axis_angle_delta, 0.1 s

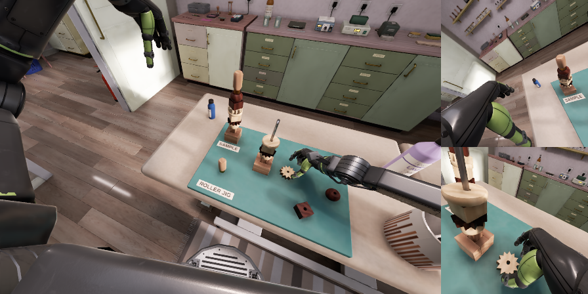R 487 -222 77, 2 37 -93, 100 -3 1, 45, tips 15 6 124, 15 88 126, 6 43 75, -10 40 66, -21 39 59. L 533 247 457, 0 0 -100, -100 0 0, 96, tips 15 12 123, 21 -106 124, 4 -106 125, -13 -107 122, -28 -104 102. Camera 98 12 630, 62 10 -77, 16 -99 0

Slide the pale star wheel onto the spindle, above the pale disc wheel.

right position: 0.1 0.0 -0.4; gripper: 4.5; thumb: 0.0 0.0 0.0; index: 0.0 0.0 0.0; middle: 0.0 0.0 0.0; ring: 0.0 0.0 0.0; little: 0.0 0.0 -0.1
left position: 0.0 0.0 0.0; rotation: -0.92 -0.13 0.37 0.1
